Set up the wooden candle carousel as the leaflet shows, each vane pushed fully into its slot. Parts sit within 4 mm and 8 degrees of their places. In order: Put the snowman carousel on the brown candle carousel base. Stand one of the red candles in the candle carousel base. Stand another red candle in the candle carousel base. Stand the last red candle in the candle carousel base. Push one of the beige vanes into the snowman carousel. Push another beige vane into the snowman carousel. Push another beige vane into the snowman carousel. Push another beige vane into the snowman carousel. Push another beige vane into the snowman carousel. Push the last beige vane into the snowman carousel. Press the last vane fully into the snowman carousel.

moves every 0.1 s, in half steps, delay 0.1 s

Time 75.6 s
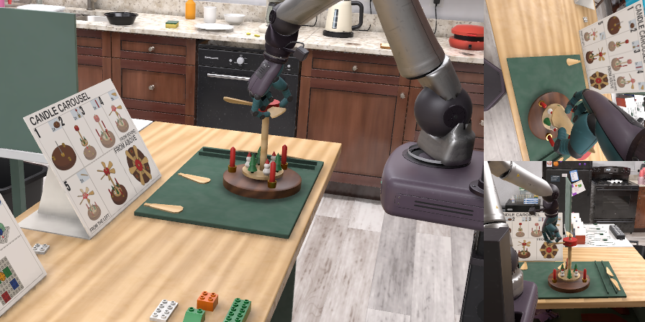C519 R529611665538585535417549472018t516523607i518568608m507545563r489543556l478542551e565512588

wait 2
Rt501505498i501494498
Rt501500500i500499500
Rt500498500i500502500
R502496500t499495500i499505500
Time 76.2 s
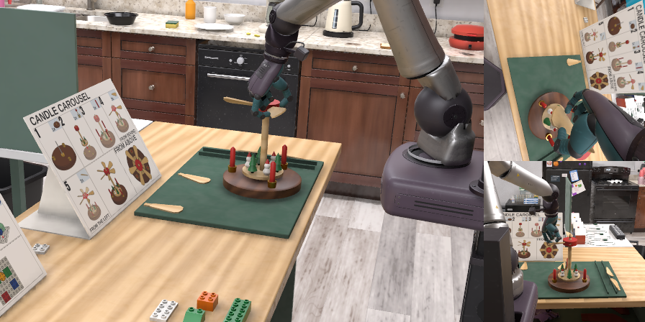C519 R529611665538585536417549472018t516523607i518568609m507545563r489543556l478542551e565512588

R498486494t498492500i499510499m500499503r500499502l500499501
R491474489t499495499i499507499m500499507r501497503l501498505
R487466485498496504500m500499509r500499505l500499503
R481468481495490510500t501500500r500499503l501498505
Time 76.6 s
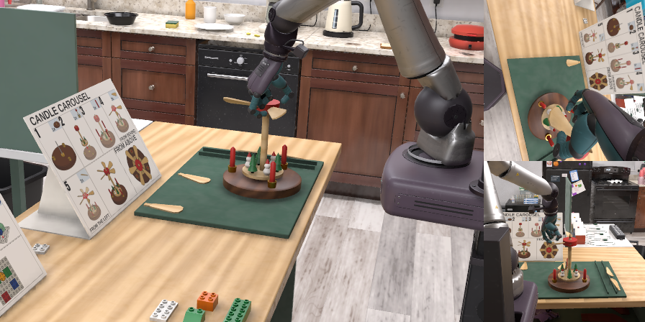C519 R528609664538585536417549472029t515517607i517576608m507544566r490542557l478541552e566512587

R464482471487480519500m500500505r500501505l500500503
R443500462482472525500r500499505e512490527
R422522456478464528500r500499505l500500502e489502535
R410540455478462528500e467516539
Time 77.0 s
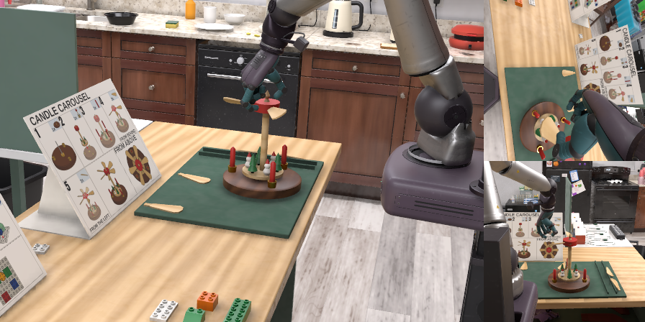C519 R519606658523591533417536458029t516517607i516577608m507543574r490541564l478540557e570509590

R406554455480460526500e451528542
R407560459482462523500l501500501e439536543
R409566461484462521500
R409572465485462519500
